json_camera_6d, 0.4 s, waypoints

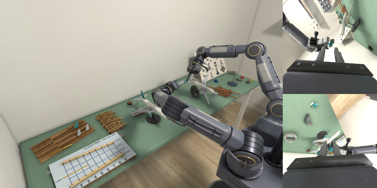R 317 -82 1223, -45 89 2, 16 10 -98, 18. L 262 -70 1194, 74 -36 57, -40 44 80, 30. Base. Camera 848, -1 -85 -53
{"right": {"position": [0.317, -0.082, 1.223], "rotation": [0.879, 0.438, 0.190, 0.161, 0.103, -0.982], "gripper": 0.018}, "left": {"position": [0.262, -0.070, 1.194], "rotation": [0.544, 0.819, -0.181, -0.400, 0.443, 0.803], "gripper": 0.030}, "base": [0.000, 0.000, 0.000]}

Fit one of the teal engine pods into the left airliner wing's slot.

{"right": {"position": [0.317, -0.082, 1.223], "rotation": [0.879, 0.438, 0.190, 0.161, 0.103, -0.982], "gripper": 0.016}, "left": {"position": [0.287, -0.083, 1.213], "rotation": [0.571, 0.803, -0.171, -0.380, 0.444, 0.812], "gripper": 0.030}, "base": [0.000, 0.000, 0.000]}
